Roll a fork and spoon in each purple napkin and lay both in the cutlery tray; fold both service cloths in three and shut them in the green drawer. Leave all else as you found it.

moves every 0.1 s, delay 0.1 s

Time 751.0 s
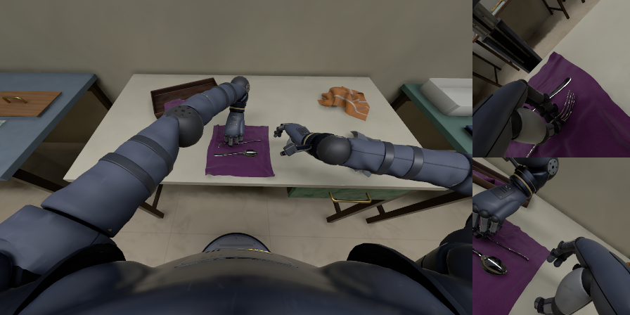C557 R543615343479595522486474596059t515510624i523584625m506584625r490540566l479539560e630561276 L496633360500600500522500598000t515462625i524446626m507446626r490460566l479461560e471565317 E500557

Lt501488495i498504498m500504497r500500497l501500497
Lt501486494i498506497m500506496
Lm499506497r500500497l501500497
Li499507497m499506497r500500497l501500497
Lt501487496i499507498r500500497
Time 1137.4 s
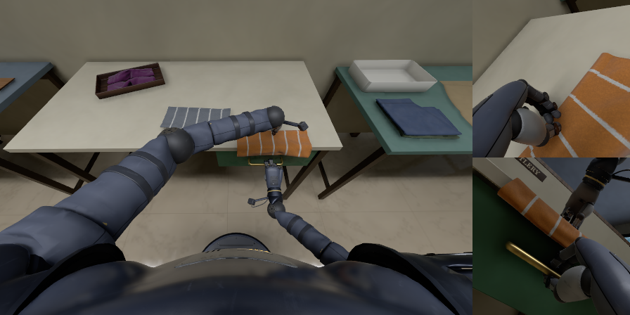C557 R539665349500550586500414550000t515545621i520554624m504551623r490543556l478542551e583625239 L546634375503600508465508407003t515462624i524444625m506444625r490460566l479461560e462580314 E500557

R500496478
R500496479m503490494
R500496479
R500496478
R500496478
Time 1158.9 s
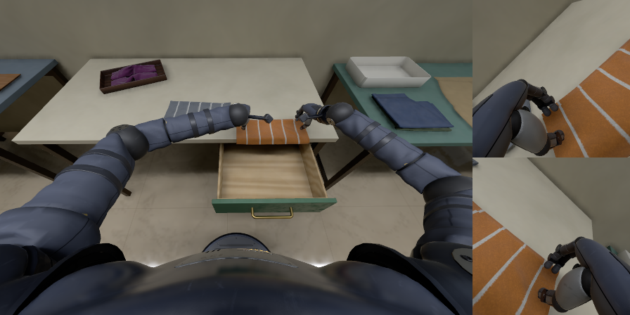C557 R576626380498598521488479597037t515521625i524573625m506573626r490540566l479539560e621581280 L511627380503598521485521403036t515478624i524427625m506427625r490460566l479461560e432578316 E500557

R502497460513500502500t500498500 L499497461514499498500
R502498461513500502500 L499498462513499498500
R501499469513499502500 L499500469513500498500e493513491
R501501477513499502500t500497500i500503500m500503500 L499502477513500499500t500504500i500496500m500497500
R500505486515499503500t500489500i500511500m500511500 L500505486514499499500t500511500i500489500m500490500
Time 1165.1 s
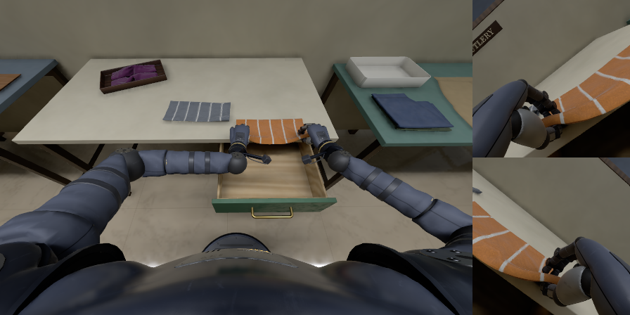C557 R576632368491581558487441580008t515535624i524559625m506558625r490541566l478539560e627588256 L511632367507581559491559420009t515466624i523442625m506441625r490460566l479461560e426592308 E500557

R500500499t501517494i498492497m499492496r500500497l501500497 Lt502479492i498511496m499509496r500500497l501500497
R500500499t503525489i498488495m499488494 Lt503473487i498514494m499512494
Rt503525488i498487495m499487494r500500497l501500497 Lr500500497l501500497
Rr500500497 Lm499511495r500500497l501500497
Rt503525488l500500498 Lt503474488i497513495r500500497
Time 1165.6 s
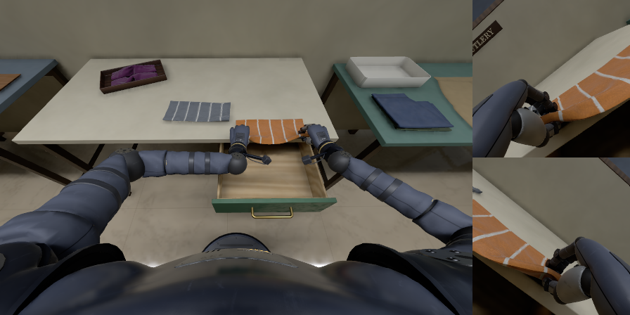C557 R576632368491581558487441580000t515541623i523556624m506554624r490540563l479539556e627588255 L511632367507581559491559420000t516460623i524445624m506445624r490460563l479461556e426592308 E500557

Ri498487495r500500497l500500498 Lt503474487m499512494r500500497l500500498
Rt503526487m500487493l500501498 Li496514494m500512494r500499497l500500498
Rr500500497l500501498 Lt503473487l500500498
Rt503526487i497487494l500501498 Li497514494r500499498l500499498
Ri497486494r499501498l500501498 Lr500499498
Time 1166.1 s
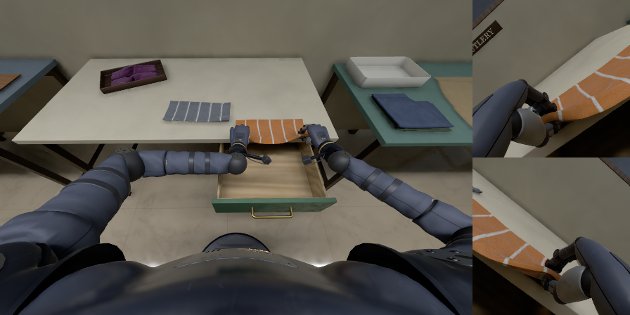C557 R576632368491581558487441580000t516541623i524556625m508554624r491540559l479540553e627588255 L511632367507581559491559420000t515460623i523445625m505445624r490460558l479461553e426592308 E500557

Lm500512494l500499499
Rr500501499l500501499 Lr500499499l500499499
Rt502527487r500501499 Ll500499499
R500500499 Lr499499499l500499499
Rr500501499 Lr499499499
R500500500r500501499 Lr500499499
hold
Lr500499500
hold
R500496501498500500500 L500496501499500500500
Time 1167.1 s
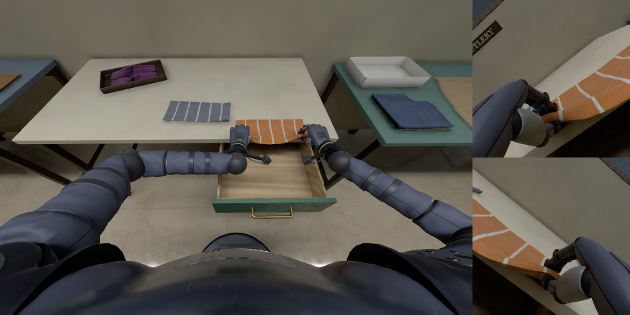C557 R576633367491581558487441580000t517541623i525555625m509554624r490543556l478542551e627588255 L511632367507581559491559420000t515460623i524445625m505445624r490457556l478458551e426592308 E500557

R500490505496500499500 L500490504497500500500
R500485507495500499500 L499485507495500501500e498486508
R499484507495500499500 L499483508494500501500
R500484507495500499500 L499484507494500501500
R500484507494500499500 L500484507495500500500
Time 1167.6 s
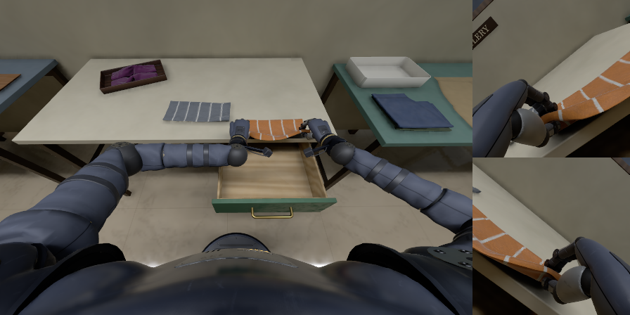C557 R576627370492585553487447584000t517541623i525555625m509554624r490543556l478542551e629582261 L511627369506585553490553416000t515460623i524445625m505445624r490457556l478458551e426587310 E500557

R500483507494500499500 L500483507495500500500
R500483507495500499500 L499484507495500501500
R500484507495500499500 L499484507495500501500e500485507
R500484507495499499500 L500484507494500500500
R500488505496500500500 L500488506496500500500
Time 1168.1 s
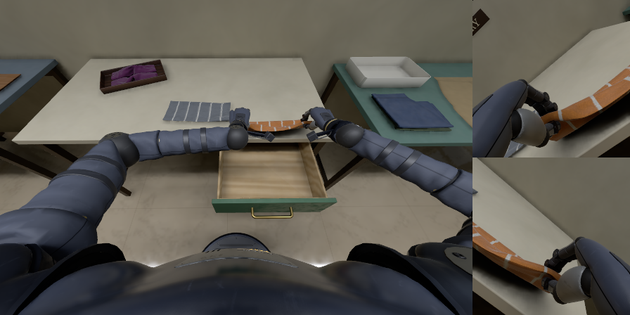C557 R576619374493590543486456589000t516541623i525555625m509554624r490543556l478542551e631574267 L510619373505590544489545411000t515460623i524446625m505445624r490457556l478458551e426581314 E500557

R500494502498500500500
L500498500
hold
hold
hold
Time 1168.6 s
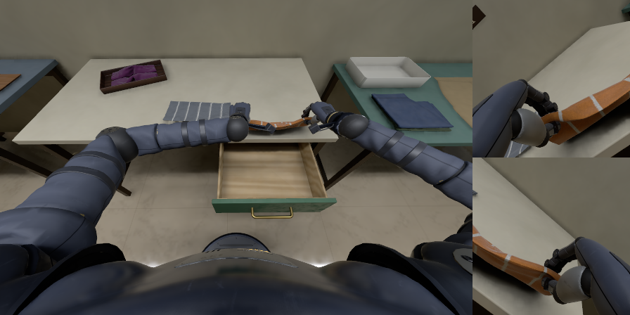C557 R576616375493591540485459590000t516541623i525555625m509554624r490543556l478542551e631571269 L511615374505591541489541410000t515460623i524446625m505446624r490457556l478458551e426579315 E500557

hold
R500488506497500499500 L499488506497500501500
R499477512494500499500 L499477512494500501500
R499474512493500499500 L499474512493500501500
R499476509493500499500e497486515 L499476508493500501500e503480508
R500478506494500499500m497486493e497486513 L499478505493500500500
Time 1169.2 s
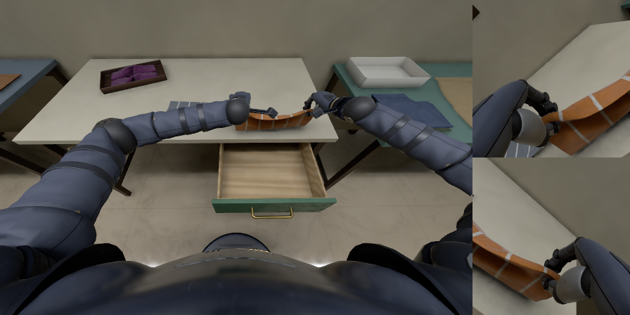C557 R576607379495595532485468593000t516541623i525555625m509554624r490543556l478542551e630568274 L510607378503594533489533406000t515460623i524446625m505446624r490457556l478458551e427574317 E500557

R500481503494500499500 L499481503493500500500
R499486502493500499500t502527487 L498486502493500501500
R499490501494500499500 L498491501494500501500
R499495498496500499500 L497494499
R499497494 L497497494499500500500
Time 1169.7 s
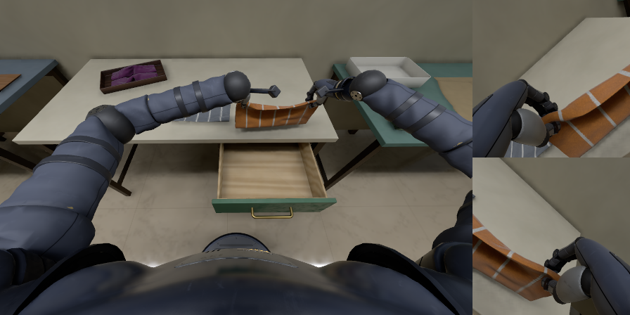C557 R576599380496598521485479597000t517540623i525555625m509554625r490543556l478542551e628562280 L509599379502598522489522403000t515460623i524446625m505446624r490457556l478458551e428566320 E500557

R498498488 L497498488
R498498482 L496498482
R497498477 L496498477
R495498473 L496499473
R495498469 L495499469e489501497
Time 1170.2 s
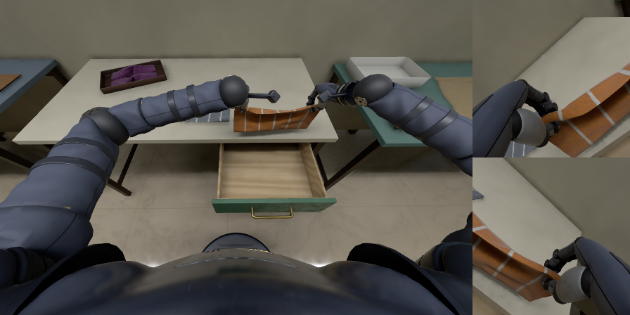C557 R574598371497598520485479597000t517540623i525555625m509554625r490543556l478542551e630561276 L508598370503598521489521403000t515460623i524446625m505446624r490457556l478458551e425567319 E500557

R495499465 L494499465e491501497
R494499462 L494499462e492502497
R494499463 L495500463e495504497
R496500477 L497500477499500501500e497502499
R498500493 L499500493
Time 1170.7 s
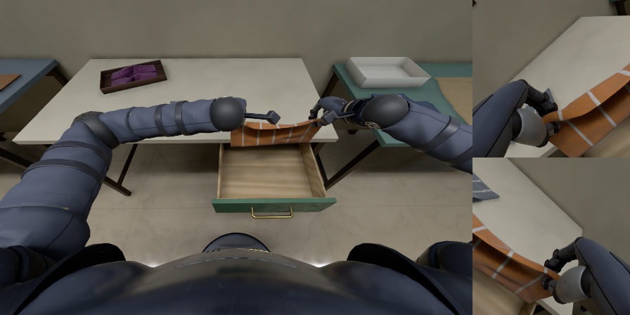C557 R571597352497598521485479597000t517540623i525555625m509554625r490543556l478542551e636557264 L505597351503598521489522403000t515460623i524446625m505446624r490457556l478458551e420568317 E500557

hold
hold
R500500500
hold
L500499499
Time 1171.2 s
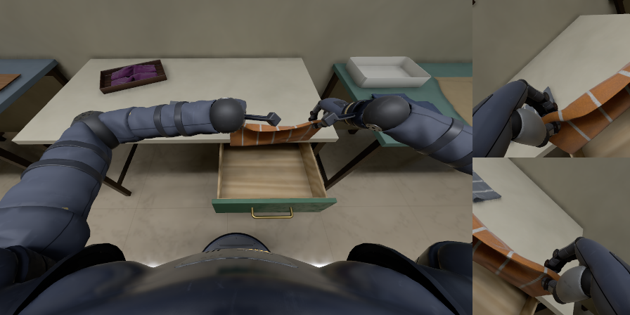C557 R571597351497598520485479597000t517540623i525555625m509554625r490543556l478542551e636557263 L504597351502598521489521403000t515460623i524446625m505446624r490457556l478458551e420568317 E500557

R501500499 L500499499
hold
hold
hold
hold
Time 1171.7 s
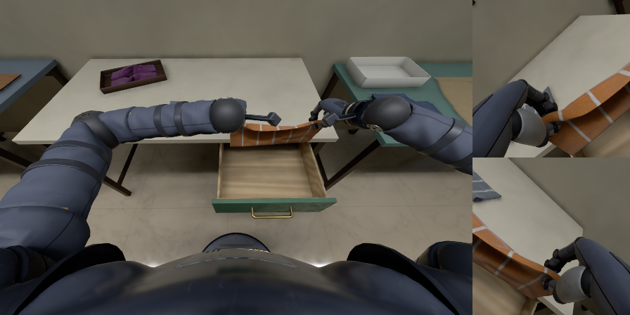C557 R571597351497598520485479597000t517540623i525555625m509554625r490543556l478542551e636557262 L505597350502598521489521403000t515460623i524446625m505446624r490457556l478458551e420568317 E500557

hold
hold
hold
hold
hold
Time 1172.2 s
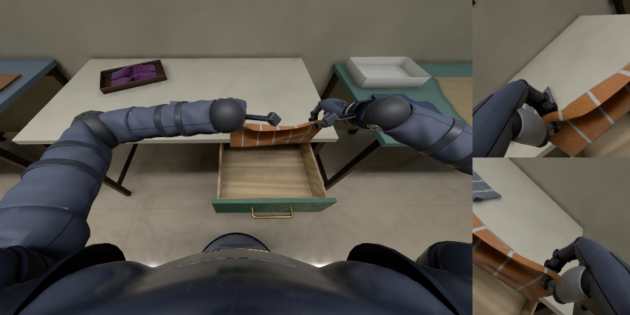C557 R571597351497598520485479597000t517540623i525555625m509554625r490543556l478542551e636557262 L505597351502598521489521403000t515460623i524446625m505446624r490457556l478458551e420568317 E500557

hold
hold
hold
hold
hold
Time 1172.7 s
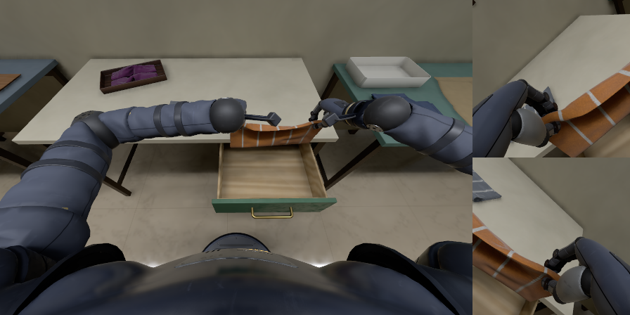C557 R571597351497598520485479597000t517540623i525555625m509554625r490543556l478542551e636557262 L505597351502598521489521403000t515460623i524446625m505446624r490457556l478458551e420568317 E500557

hold
hold
hold
hold
hold
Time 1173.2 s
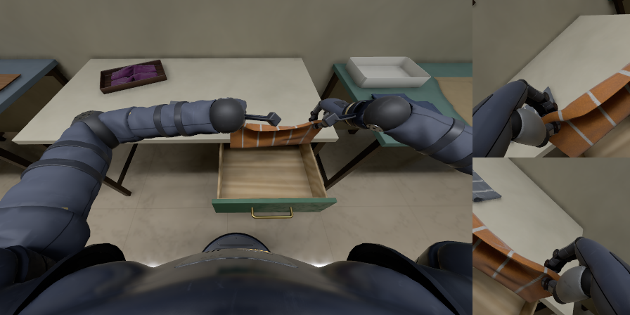C557 R571597351497598520485479597000t517540623i525555625m509554625r490543556l478542551e636557262 L504597351502598521489521403000t515460623i524446625m505446624r490457556l478458551e420568317 E500557

hold
hold
hold
R499510504501501500500 L500511503501500500500
R499521507502501500500 L500521507502499500500
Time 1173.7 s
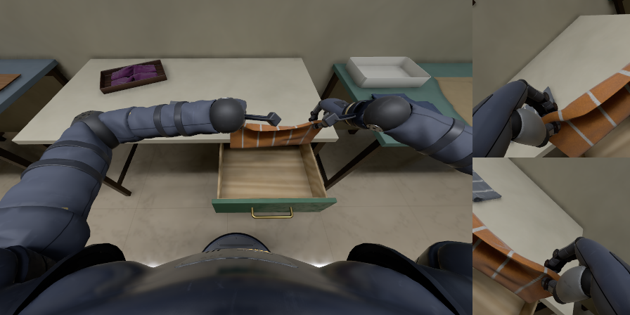C557 R571598351497598521485479597000t517540623i525555625m509554625r490543556l478542551e636557262 L505597351502598521489521403000t515460623i524446625m505446624r490457556l478458551e420568317 E500557

R499526508503501500500 L499525509503498500500
R500525508503501500500 L499525508503499499500
R500525507503501501500 L499525507503499499500e497511495
R500524506503502501500 L499524506503498500500e500510496
R500524505503502500500 L500524505503499500500e502511496
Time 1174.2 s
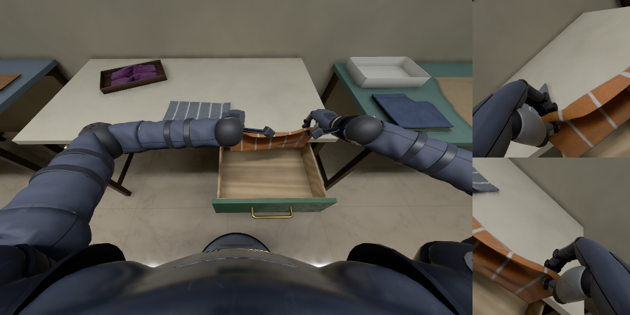C557 R571612356496597526487474596000t517540623i525555625m509554625r490543556l478542551e635563264 L504612355502597526491526404000t515460623i524446625m505446624r490457556l478458551e420575315 E500557

R499524504503501500500 L500525504503499500500e501512496
R500524503503501500500 L500524503503499500500e501513495
R500524502503501500500 L500524502503498499500e502512495
R500524501503501500500 L500524501503499499500
R500524500503501501500 L499524501503500500500
